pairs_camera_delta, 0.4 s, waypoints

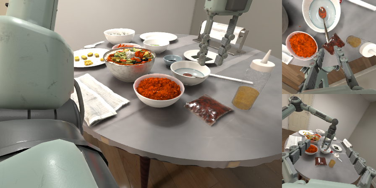R 246 -93 79, -26 -51 82, 95 -28 13, 116. L 196 -101 393, 0 82 57, 100 -1 2, 36. Camera 303, 0 -81 -58

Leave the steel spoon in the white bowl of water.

R: position x=+0 y=+0 z=+0 | L: position x=+0 y=-18 z=-34 rotation rx=+8.2 ry=-0.2 rz=+0.4
